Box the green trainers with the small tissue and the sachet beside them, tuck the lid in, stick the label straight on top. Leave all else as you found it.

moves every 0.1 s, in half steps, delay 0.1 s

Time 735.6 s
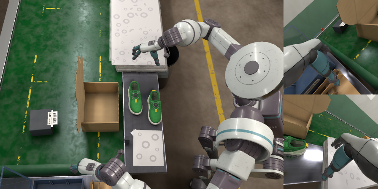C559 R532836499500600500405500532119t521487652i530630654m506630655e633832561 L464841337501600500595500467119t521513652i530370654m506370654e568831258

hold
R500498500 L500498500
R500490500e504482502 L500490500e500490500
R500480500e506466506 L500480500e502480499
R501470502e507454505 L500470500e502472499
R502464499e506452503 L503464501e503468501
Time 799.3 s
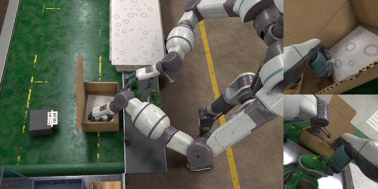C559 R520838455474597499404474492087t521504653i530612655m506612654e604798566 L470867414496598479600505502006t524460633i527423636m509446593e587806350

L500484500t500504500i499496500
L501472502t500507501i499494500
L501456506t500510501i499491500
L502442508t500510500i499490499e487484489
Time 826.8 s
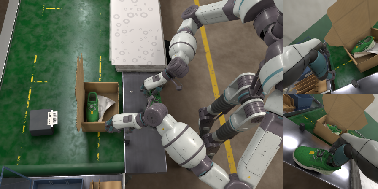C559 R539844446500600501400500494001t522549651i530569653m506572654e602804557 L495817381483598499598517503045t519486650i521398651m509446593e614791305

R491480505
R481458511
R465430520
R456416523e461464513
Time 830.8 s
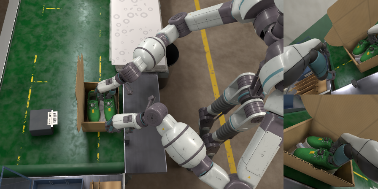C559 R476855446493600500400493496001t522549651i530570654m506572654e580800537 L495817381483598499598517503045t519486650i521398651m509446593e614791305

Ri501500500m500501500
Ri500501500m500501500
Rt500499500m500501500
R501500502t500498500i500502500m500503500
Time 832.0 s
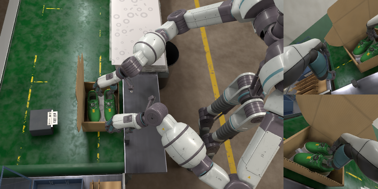C559 R477841446493600500400493497024t522536653i530580655m506582655e577795539 L495817381483598499598517503045t519486650i521398651m509446593e614791305

R493392492500500504500e470466501
R493392488500500507500t500497501i500503500m500502500e470468497
R494392485501500509500t500498500e471468494
R495394484501500509500e470468492
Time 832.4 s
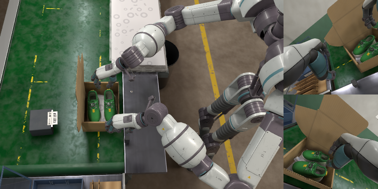C559 R475819444489599500401489497027t522534654i530582655m506582655e571789540 L495817381483598499598517503045t519486650i521398651m509446593e614791305

R494394485501500509500t500498500i500502500m500502500e469466490
R494392485500500512500i500501500e468464489
R494392485500500512500t500497500i500503500m500503500e467462487
R493394483500500512500t500498500i500501500m500501500e468462484
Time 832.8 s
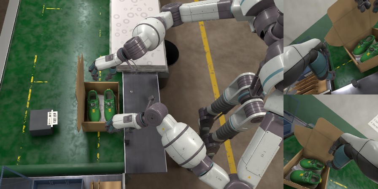C559 R473797442482598500402482497031t521532653i530584655m506584655e565782538 L495817381483598499598517503045t519486650i521398651m509446593e614791305

R488400484501500509500t500497500i500503500m500503500e466462481
R478410483501500509500t500499500i500501500m500501500e466462478
R458432483499500510500t500498500i500502500m500502500e470466476
R436452482500500512500
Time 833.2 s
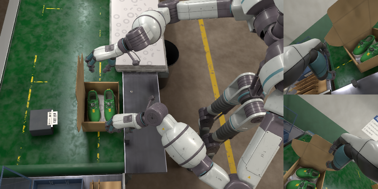C559 R469774438474596500404474497037t521529653i530587655m506587655e557772533 L495817381483599499598517503045t519486650i521398651m509446593e614792305

R415478482499500510500
R411494482501500509500
R425502486500500507500
R450500490500500507500
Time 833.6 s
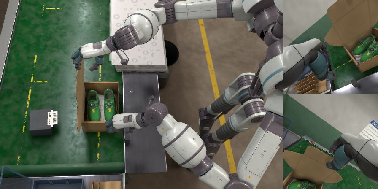C559 R454770434469595500405469497039t521528653i530588655m506588655e553769527 L495817381483599499598517503045t519486650i521398651m509446593e614792305

R477502497
hold
hold
hold
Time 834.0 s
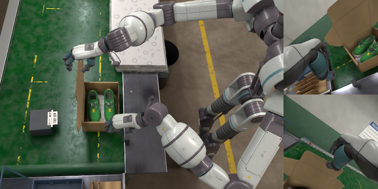C559 R448770433466594500406466497039t521528653i530588655m506588655e551768524 L495817381483598499598517503045t519486650i521398651m509446593e614792305

hold
hold
R497502499
hold
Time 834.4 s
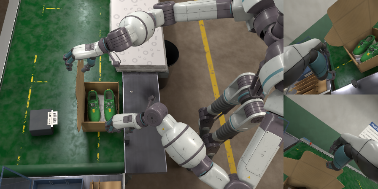C559 R448770433466594499406466497039t521528653i530588655m506588655e552768524 L495817381483598499598517503045t519486650i521398651m509446593e614792305

hold
hold
hold
hold
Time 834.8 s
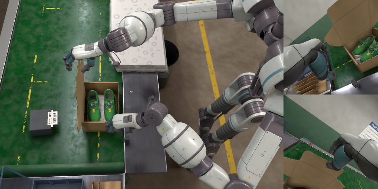C559 R447770433466594499406466497039t521528653i530588655m506588655e552768524 L495817381483598499598517503045t519486650i521398651m509446593e614792305

hold
hold
hold
hold
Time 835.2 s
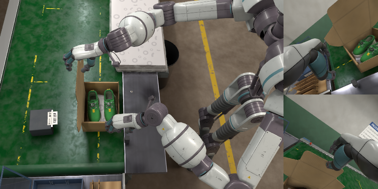C559 R447770433466594499406466497039t521528653i530588655m506588655e552768524 L495817381483598499598517503045t519486650i521398651m509446593e614792305

hold
hold
hold
hold
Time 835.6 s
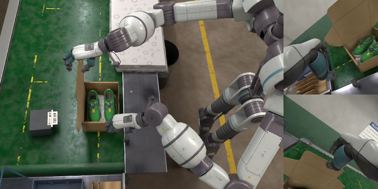C559 R447770433466594499406466497039t521528653i530588655m506588655e552768524 L495817381483598499598517503045t519486650i521398651m509446593e614792305

hold
hold
hold
hold
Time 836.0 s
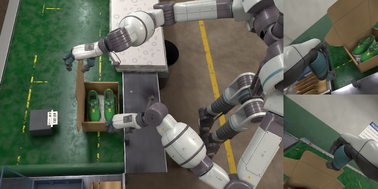C559 R447770433466594499406466497039t521528653i530588655m506588655e552768524 L495817381483598499598517503045t519486650i521398651m509446593e614792305

hold
hold
hold
hold
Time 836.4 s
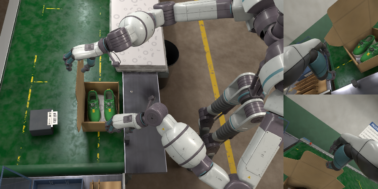C559 R447770433466594499406466497039t521528653i530588655m506588655e552768524 L495817381483598499598517503045t519486650i521398651m509446593e614792305

hold
hold
hold
hold
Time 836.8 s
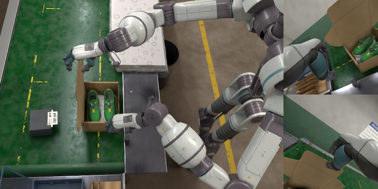C559 R447770433466594499406466497039t521528653i530588655m506588655e552768524 L495817381483598499598517503045t519486650i521398651m509446593e614792305

hold
hold
hold
hold
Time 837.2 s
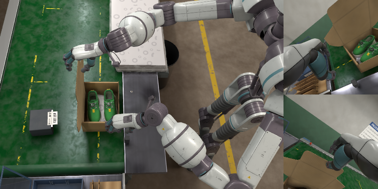C559 R447770433466594499406466497039t521528653i530588655m506588655e552768524 L495817381483598499598517503045t519486650i521398651m509446593e614792305

hold
hold
hold
hold
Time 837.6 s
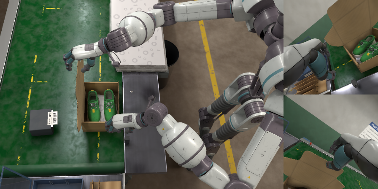C559 R447770433466594499406466497039t521528653i530588655m506588655e552768524 L495817381483598499598517503045t519486650i521398651m509446593e614792305

hold
hold
hold
hold
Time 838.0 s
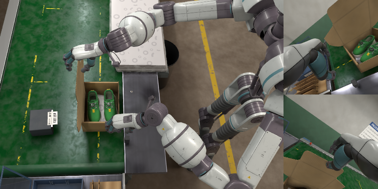C559 R447770433466594499406466497039t521528653i530588655m506588655e552768524 L495817381483598499598517503045t519486650i521398651m509446593e614792305

hold
hold
hold
hold
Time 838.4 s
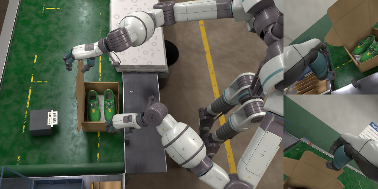C559 R447770433466594499406466497039t521528653i530588655m506588655e552768524 L495817381483598499598517503045t519486650i521398651m509446593e614792305

hold
hold
hold
hold
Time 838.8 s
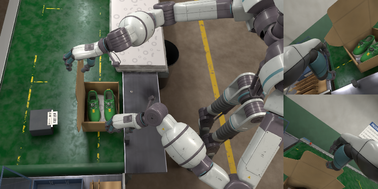C559 R447770433466594499406466497039t521528653i530588655m506588655e552768524 L495817381483598499598517503045t519486650i521398651m509446593e614792305

hold
hold
hold
hold
